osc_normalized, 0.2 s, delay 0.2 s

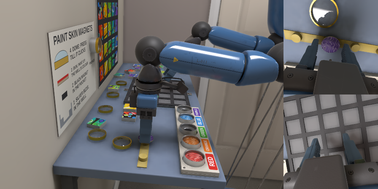R 436 -228 74, 52 -5 -85, -10 -100 0, 53. L 536 165 28, 0 0 -100, -10 -99 0, 53. Base. Camera 568 732 362, -3 -93 -36, -100 1 4

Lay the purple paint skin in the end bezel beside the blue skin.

[0.000, 0.000, 0.000, 0.000, 0.000, 0.000, -0.12, 0.002, 0.000, -0.017, 0.000, 0.000, 0.000, -0.13, 0.000, 0.000, 0.000]
